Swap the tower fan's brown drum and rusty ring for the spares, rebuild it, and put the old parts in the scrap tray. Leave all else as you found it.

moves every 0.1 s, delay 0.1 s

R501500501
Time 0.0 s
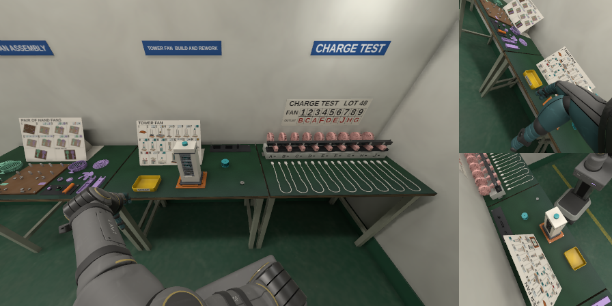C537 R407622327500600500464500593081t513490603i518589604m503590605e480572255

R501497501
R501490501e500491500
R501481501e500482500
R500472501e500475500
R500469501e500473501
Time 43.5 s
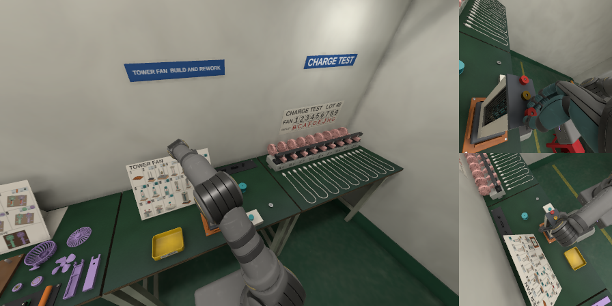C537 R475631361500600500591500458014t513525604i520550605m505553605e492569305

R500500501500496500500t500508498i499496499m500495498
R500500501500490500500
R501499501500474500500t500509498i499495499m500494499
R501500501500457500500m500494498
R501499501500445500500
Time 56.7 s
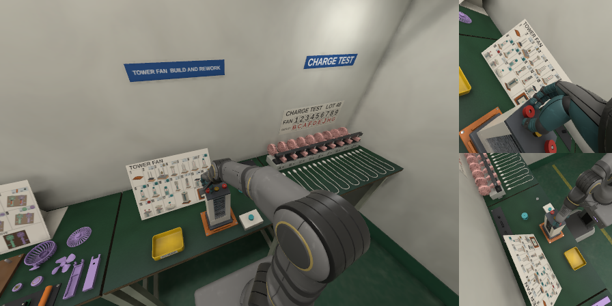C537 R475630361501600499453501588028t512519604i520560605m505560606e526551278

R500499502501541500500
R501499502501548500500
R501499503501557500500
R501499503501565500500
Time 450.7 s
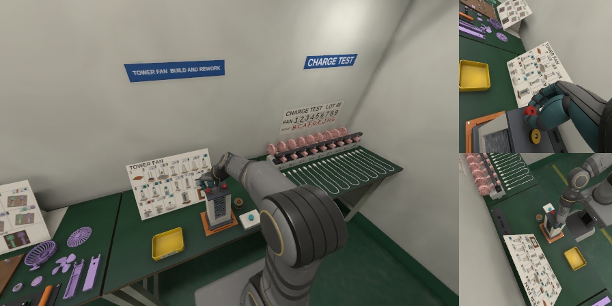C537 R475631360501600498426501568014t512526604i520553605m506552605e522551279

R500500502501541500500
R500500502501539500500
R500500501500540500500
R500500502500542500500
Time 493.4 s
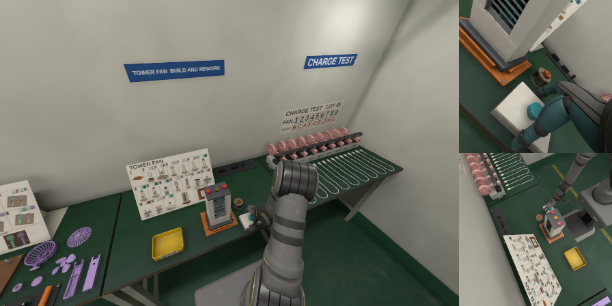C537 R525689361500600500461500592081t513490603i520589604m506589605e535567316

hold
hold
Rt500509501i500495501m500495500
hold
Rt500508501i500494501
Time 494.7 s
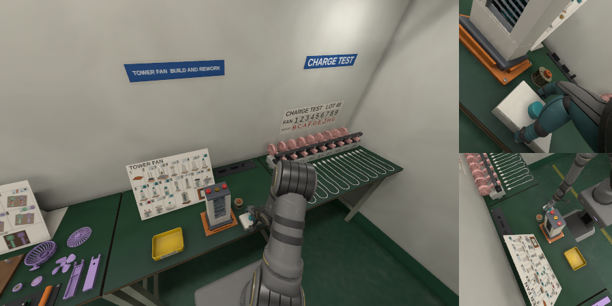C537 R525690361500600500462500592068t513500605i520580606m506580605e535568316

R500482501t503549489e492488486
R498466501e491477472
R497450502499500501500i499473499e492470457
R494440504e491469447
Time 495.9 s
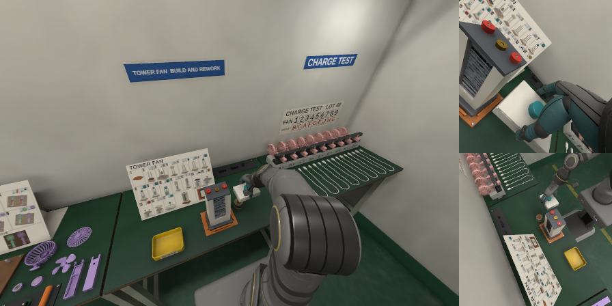C537 R516634368500600500461500592067t513501605i520580605m505580605e523551276

R478442514
R475456514
R472476513
R466497509500501501500
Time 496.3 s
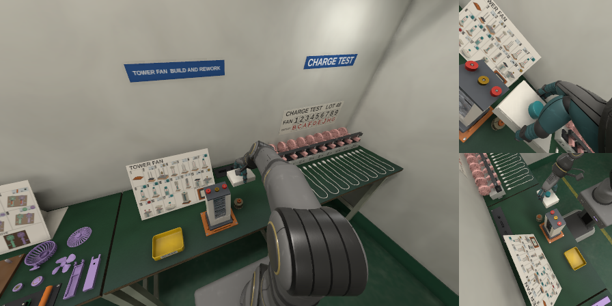C537 R507618373500600500462500592067t513501605i520580605m505580605e521551274

R457510505
R451514494500501500500
R450511479500501500500
R459508471500501500500
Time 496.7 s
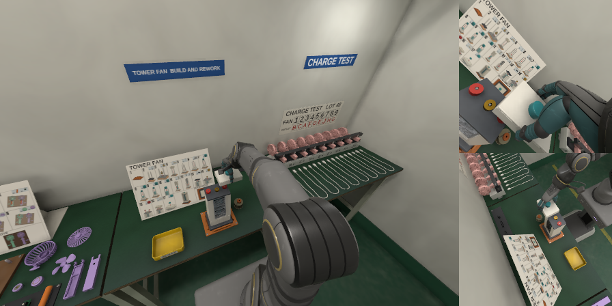C537 R492621371500600500463501593067t513501605i520580605m505580605e521551275

R472509474
R485510483
hold
R498504497
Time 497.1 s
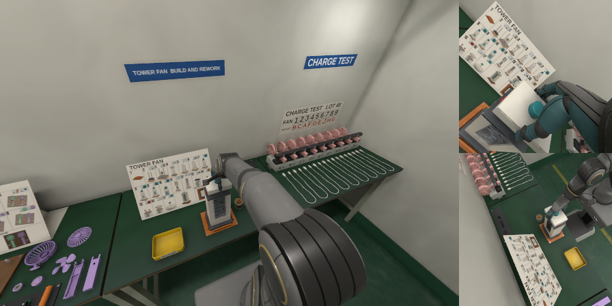C537 R484624364500600500464500593067t513501605i520580605m505580605e519551271

hold
hold
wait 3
R499503501500502500500
R498507500
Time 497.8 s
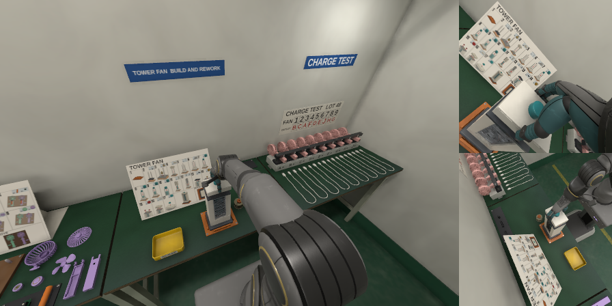C537 R484625364500600500464500593067t513501605i520580605m505580605e519551271

R498510500500502500500
R499509500
R500507501
hold
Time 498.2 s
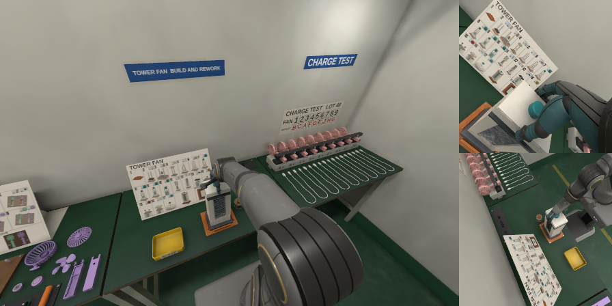C537 R483628364500600500466500594067t513501605i520580605m505580605e519551272

R501502501
hold
hold
hold
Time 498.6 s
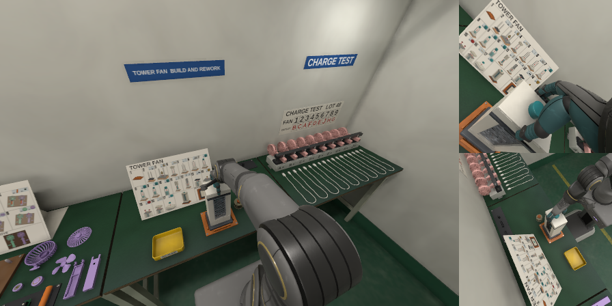C537 R483629364500600500466500594067t513501605i520580605m505580605e519551272

R500500501
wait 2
R500503501
R501506500
R501508500
R500508501
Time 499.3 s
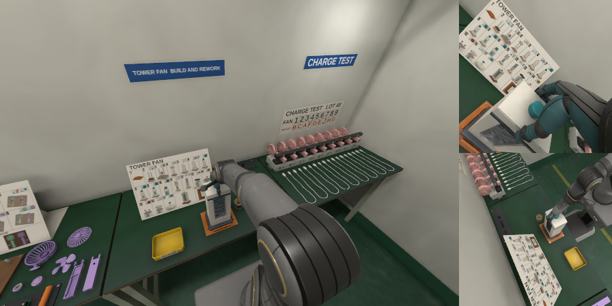C537 R483630364500600500466500594067t512500605i520580605m505580605e519551273

R500509501
R500510501
hold
R500507501
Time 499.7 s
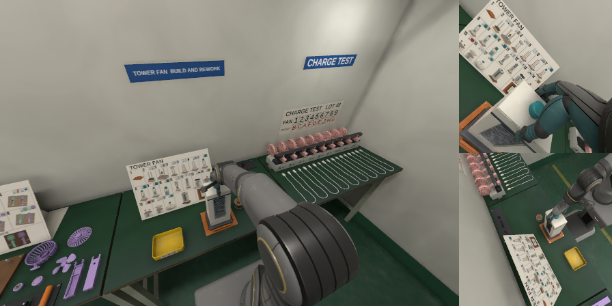C536 R483631364500600501466499594067t512500605i520580605m505580605e519551274

R500503501
R500499501
R500497501
R500496501
R500495501
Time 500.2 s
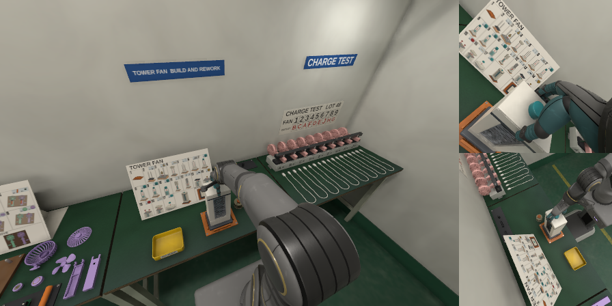C537 R483630364500600500466500594067t512500605i520580605m505580605e519551273

R500495501
hold
R501495501
hold
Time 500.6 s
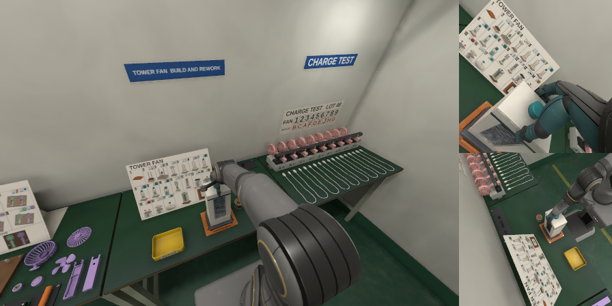C537 R483630363500600500466500594067t512500605i520580605m505580605e519551272

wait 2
R500497500
R500499500
R500500500
R501500500
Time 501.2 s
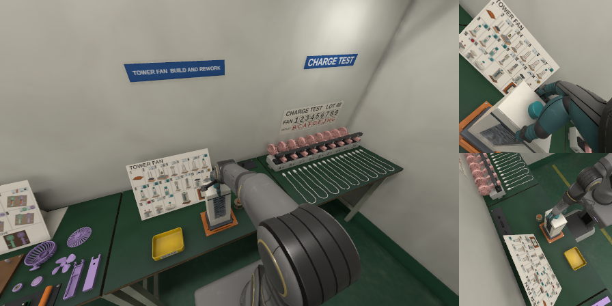C537 R483630364500600500466500594067t512500605i520580605m505580605e519551273

hold
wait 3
Rt501526499i499487501m500487499
Rt499500500i500499500m500499500
Rt500499500i500501500m500501500
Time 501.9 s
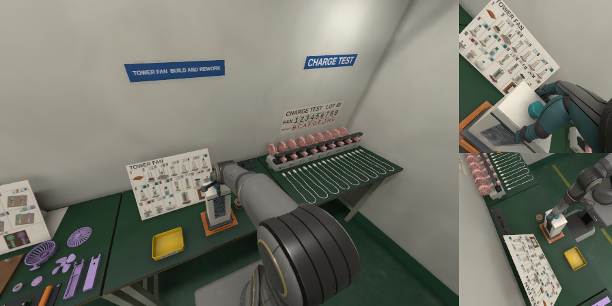C537 R483630364500600500466500594069t512499605i520580605m506581605e519551273

Rt500499500i500502500m500502500
Rt500499500i500502500m500502500
Rt500499500i500502500m500502500
Rt500495500i500504500m500504500
hold
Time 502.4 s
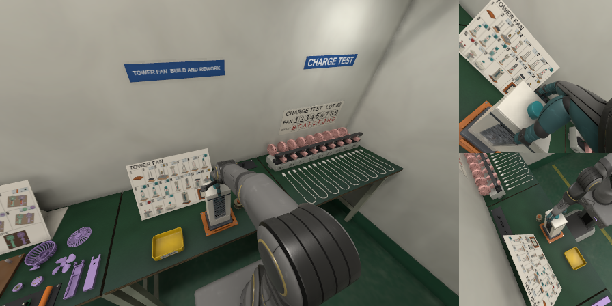C537 R483630364500600500466500594077t512495604i521585605m506584605e519551273

hold
hold
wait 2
R500487501t500508501i499495500m500494500
R501475501t500513501i499490500m500489500e496501488
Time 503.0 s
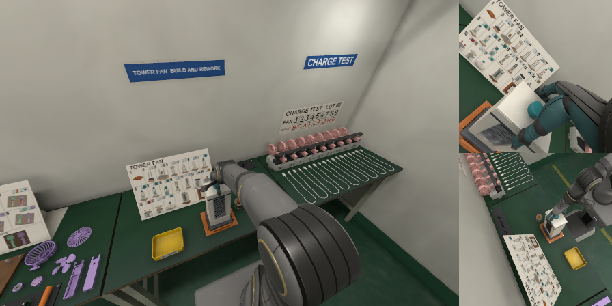C537 R483630364500600500466500594081t512492604i521586605m506586605e519551273

R502469502500497500500t500513500i500489500m500488500
R506474505500493500500t500497500i500490500m500488500
R511483509500483500500i500489500m500488500
R516492514500474500500i500489500m500490500
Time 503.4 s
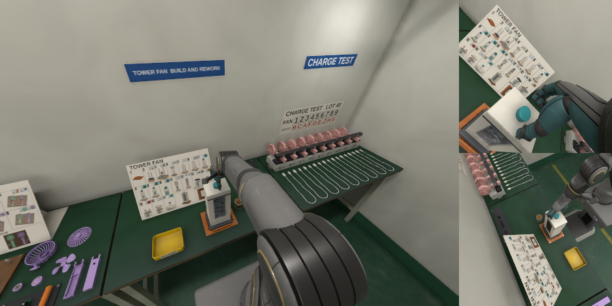C537 R485620365500600500458500591060t512498605i520571606m506570605e519551270

R520498517500466500500t501518500i500496500m499495499
R522502519500462500500t500500499i500499500m500498500
R524502520500460500500t500502499i500498500m500498500
R524501520501460501500t500502499
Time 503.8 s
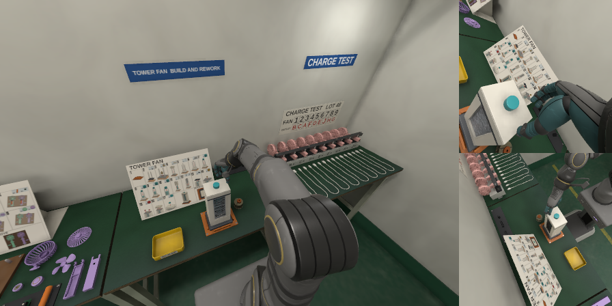C537 R492620371501600499424501565050t512502605i520566606m506564605e523551281

R524498520501460501500t500509499m500499500
R524495520500460501500t500510500
R525496520500461500500t500504500i500497500m500498500
R524500519500461500500t502522496i499488497m499489497
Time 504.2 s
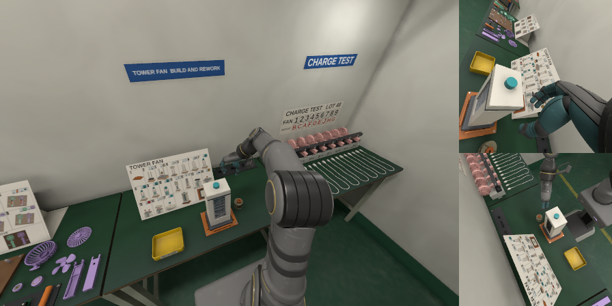C537 R499619377500600500404500528040t513510605i520563606m506563605e525554294

R524510518500461500500t500502500i500500499m500501500
R523520518500462500500t500501500i500504500
R520534516500467500500
R515544512500475500500
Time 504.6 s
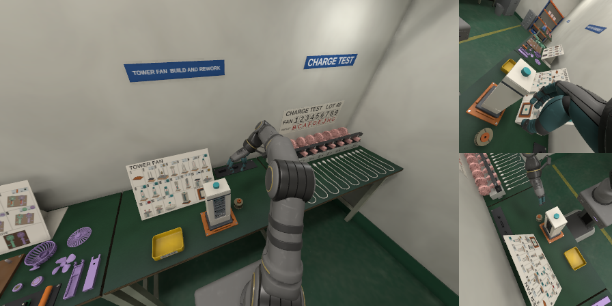C537 R508624383500600500403500477034t513516604i520562605m505563605e531566315

R509554507500485500500
R504561503
R501565501
R500566500
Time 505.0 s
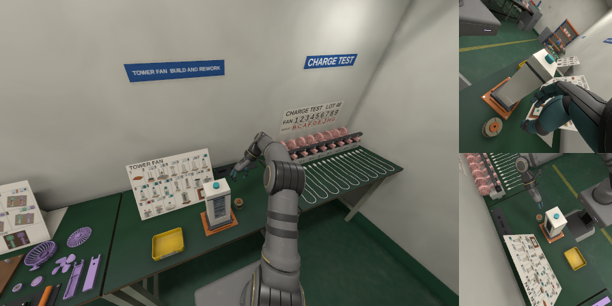C537 R511645385499600500406499465035t513516604i520563605m505563605e533575323

R500565500
R500562499
R500551500
R500538500
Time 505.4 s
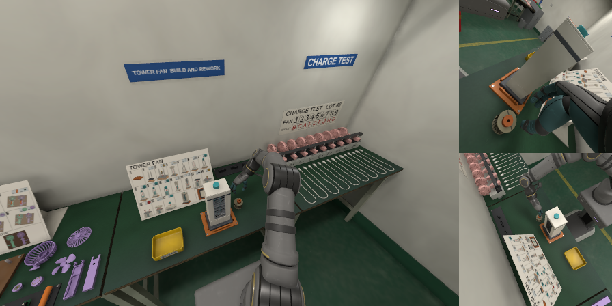C537 R510664385499600499406499465035t513516604i520563605m505563605e534581328

R500523500
R500511500
hold
hold
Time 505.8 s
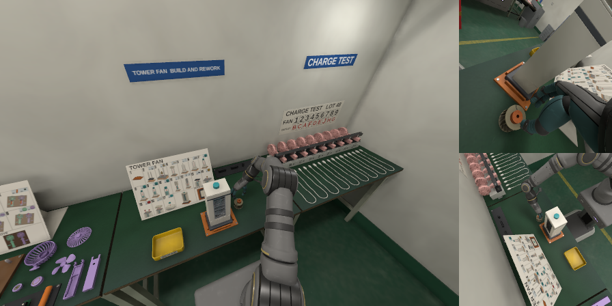C537 R510672385500600500406500465035t513516604i520563605m505564605e534585331

R500500500
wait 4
R500499499
hold
hold
hold
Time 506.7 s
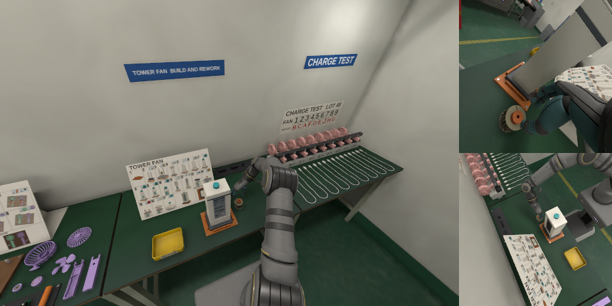C537 R510672385500600500406500465035t513516604i520563605m505563605e534585330

R500508499
R499516497
R499520497
R499519498
R500517499
